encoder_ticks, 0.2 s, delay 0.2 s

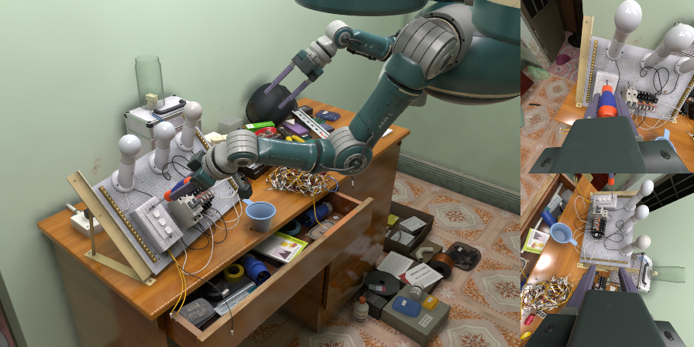R joints 53 8 -57 88 -137 64 128, 439 96 431, 43 57 -69, 75 19 63, 42. L joints 20 9 53 86 -156 71 150, 408 468 333, 74 13 -66, 36 -90 23, 25. Torso joints 684. Camera -317 1025 909, 56 -65 -51, -75 -66 0
2647,2142,1402,3049,487,2779,3499,42,2274,2156,2655,3028,274,2858,3760,25,684

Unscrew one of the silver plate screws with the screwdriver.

2647,2142,1402,3048,487,2780,3499,42,2245,2165,2632,3057,288,2863,3707,0,684
